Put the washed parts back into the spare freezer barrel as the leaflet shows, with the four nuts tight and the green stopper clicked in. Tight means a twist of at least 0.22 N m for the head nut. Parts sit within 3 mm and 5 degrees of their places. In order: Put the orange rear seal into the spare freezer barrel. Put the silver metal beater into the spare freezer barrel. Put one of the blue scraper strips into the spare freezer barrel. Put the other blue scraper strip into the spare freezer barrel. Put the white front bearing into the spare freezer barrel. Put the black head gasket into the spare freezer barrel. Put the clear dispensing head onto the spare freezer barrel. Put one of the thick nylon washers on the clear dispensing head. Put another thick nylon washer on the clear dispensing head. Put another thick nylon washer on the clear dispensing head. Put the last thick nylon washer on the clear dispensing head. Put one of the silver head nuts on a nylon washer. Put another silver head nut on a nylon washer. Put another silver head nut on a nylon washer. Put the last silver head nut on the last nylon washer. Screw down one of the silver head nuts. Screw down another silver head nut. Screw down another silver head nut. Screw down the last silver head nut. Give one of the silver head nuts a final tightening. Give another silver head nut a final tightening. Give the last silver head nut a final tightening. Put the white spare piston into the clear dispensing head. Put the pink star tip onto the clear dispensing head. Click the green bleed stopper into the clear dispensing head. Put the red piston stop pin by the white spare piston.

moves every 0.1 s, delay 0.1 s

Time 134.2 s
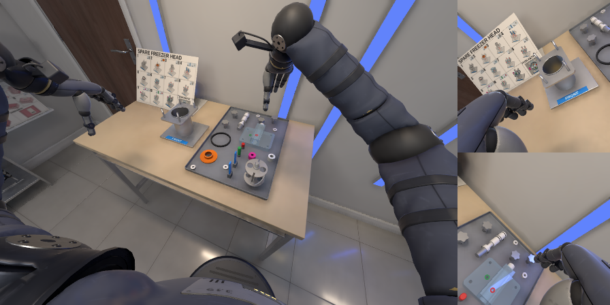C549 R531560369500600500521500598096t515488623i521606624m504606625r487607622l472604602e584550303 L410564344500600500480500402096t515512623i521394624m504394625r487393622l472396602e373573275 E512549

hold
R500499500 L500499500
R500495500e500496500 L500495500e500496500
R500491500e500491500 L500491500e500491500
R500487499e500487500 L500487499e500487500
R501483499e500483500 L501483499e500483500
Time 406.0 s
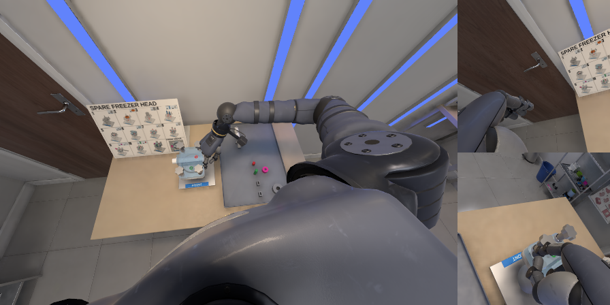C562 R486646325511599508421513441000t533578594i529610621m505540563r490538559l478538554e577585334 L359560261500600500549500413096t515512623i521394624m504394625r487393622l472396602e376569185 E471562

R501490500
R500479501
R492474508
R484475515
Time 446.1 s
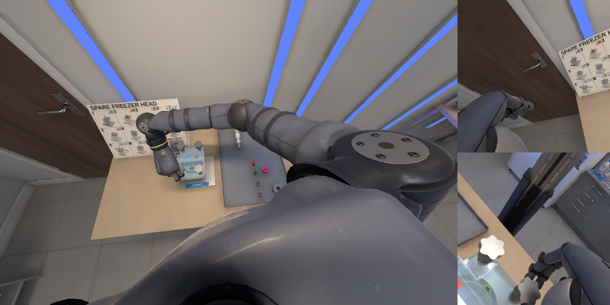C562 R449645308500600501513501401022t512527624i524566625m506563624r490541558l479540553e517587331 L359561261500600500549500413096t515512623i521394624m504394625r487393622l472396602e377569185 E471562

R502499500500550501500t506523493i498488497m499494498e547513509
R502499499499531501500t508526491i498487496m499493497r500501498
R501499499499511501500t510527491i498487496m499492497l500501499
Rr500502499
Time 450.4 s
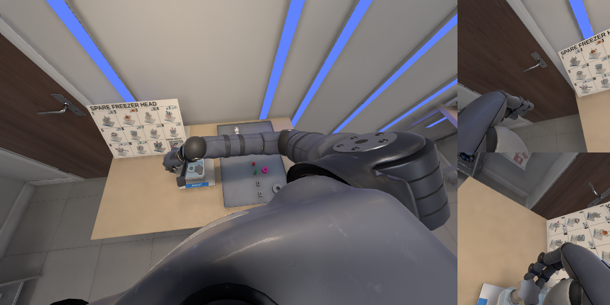C562 R449646310500600500402500519023t506528623i525567626m505564625r490543556l478542551e551608321 L359561261500600500549500413096t515512623i521394624m504394625r487393622l472396602e376569185 E471562

Rt502497500i500504500m500504500
Rt504492500i499507499m500508500r500499502l500499501
Rt506490501i499508500m500509501r500497503l501498505
Rt506493501i499505500r500498506l500499503
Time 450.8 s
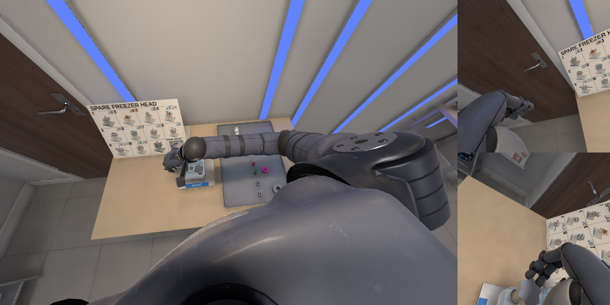C562 R449646310500600500402500520037t510520623i524574625m505572625r490542558l478541552e551608320 L359561261500600500549500413096t515512623i521394624m504394625r487393622l472396602e376569185 E471562

Rm501504500r500499504l501498506
Rt502500501i500499500m501502500r500500503
R500497499500501500500t502501500r500500502
R499493497500502500500r500500502l500500502
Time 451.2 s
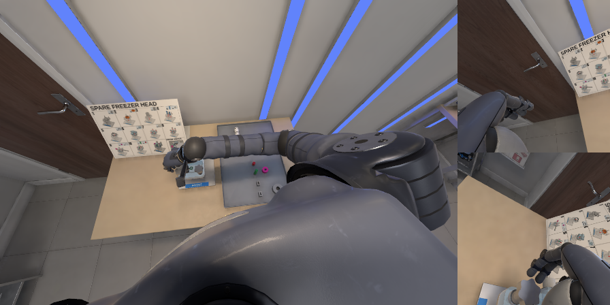C562 R449645309500600500402500520043t514517624i524576625m506576625r491540562l479539558e551608320 L359561261500600500549500413096t515512623i521394624m504394625r487393622l472396602e376569185 E471562

R499488497500502500500t501499500i500501500m500502500r500500502
R500482498500500500500r500500502
R502480503500493500500r500500502
R505481510500481499500i500501500
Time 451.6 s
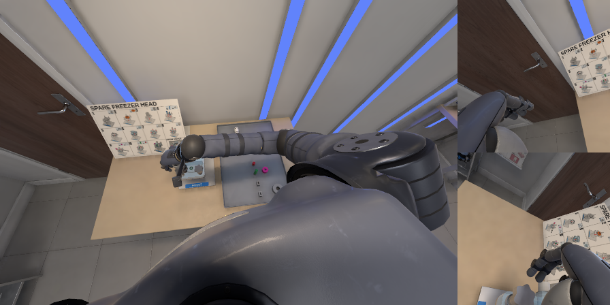C562 R449638309500600501402500517045t515517624i524577625m506577625r491540565l479539559e550607323 L359561261500600500549500413096t515512623i521394624m504394625r487393622l472396602e376569185 E471562

R509485517500471499500
R512490523500466500500
R514494526499464500500
R514496527499464500500
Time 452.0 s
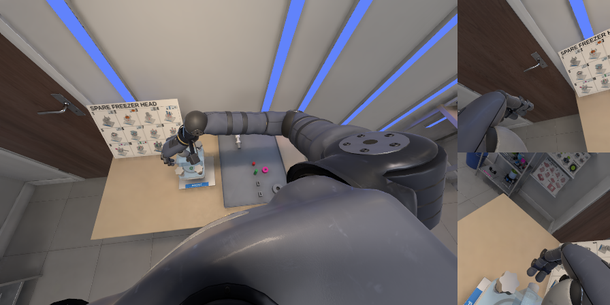C562 R454633318501600501405501470046t515517624i524577625m506578625r491540565l479539559e554594334 L359561261500600500549500413096t515512623i521394624m504394625r487393622l472396602e376569184 E471562

R513498528499464500500
R513500528499463500500
R514501527499463500500
R514503526500464500500
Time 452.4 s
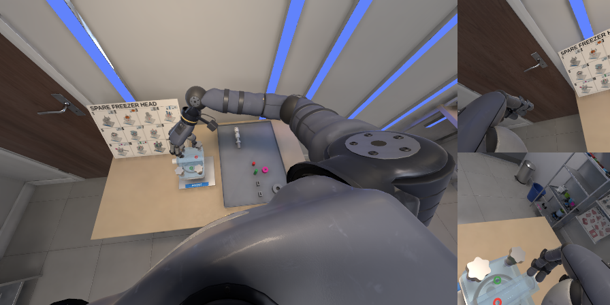C562 R460633331500600500440500420046t515517624i524577625m506578625r491540565l479539559e550587339 L359561261500600500549500413096t515512623i521394624m504394625r487393622l472396602e376569185 E471562

R513506525500465500500
R512509523500466500500
R509512518500471500500
R505514511501479500500
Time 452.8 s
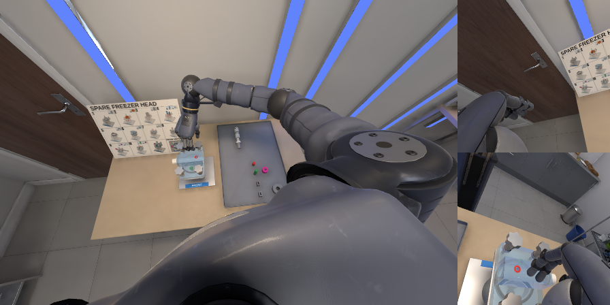C562 R465637339499600499479499402046t515517624i524577625m506578625r491540565l479539559e540584340 L359561261500600500549500413096t515512623i521394624m504394625r487393622l472396602e376569185 E471562

R503512505501487499500
R501506502
hold
hold
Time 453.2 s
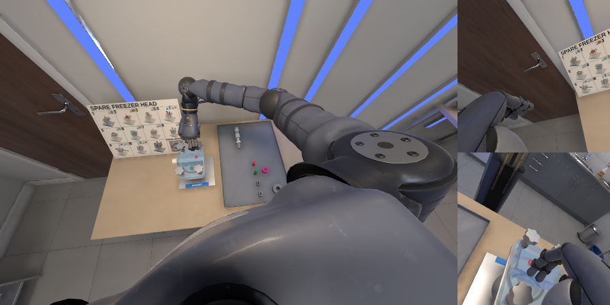C562 R465640341500600500490500401046t515517624i524577625m506578625r491540565l479539559e536584340 L359561261500600500549500413096t515512623i521394624m504394625r487393622l472396602e376569185 E471562

hold
R501506500
R500512499t500503500i500497500m500497500
R500513499t501508499m500497499
